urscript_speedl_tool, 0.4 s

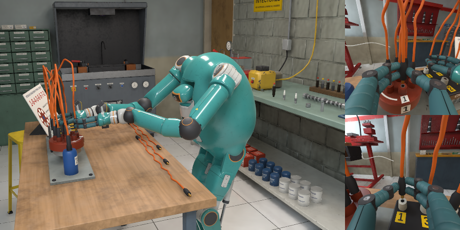R -558 445 1641, -86 11 -49, -50 -3 87, 10, tips 0 -15 144, 12 13 146, -12 12 146. L -423 418 1531, -99 11 -9, -9 2 100, 10, tips 0 15 145, 12 -12 146, -12 -11 146. Base. Camera 595, 0 25 97, 100 1 0

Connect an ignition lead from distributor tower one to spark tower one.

speedl(in_tool([-0.033, -0.002, 0.011, -0.01, -0.01, -0.01]), a=5) # right
rq_move(255) # right
set_thumb([0.000, 0.000, 0.000]) # right
set_index([0.000, 0.000, 0.000]) # right
set_middle([0.000, 0.000, 0.000]) # right
speedl(in_tool([-0.029, 0.001, 0.011, 0.00, -0.02, 0.00]), a=5) # left
rq_move(255) # left
set_thumb([0.000, 0.000, 0.000]) # left
set_index([0.000, 0.000, 0.000]) # left
set_middle([0.000, 0.000, 0.000]) # left
set_base([0.000, 0.000, 0.000])
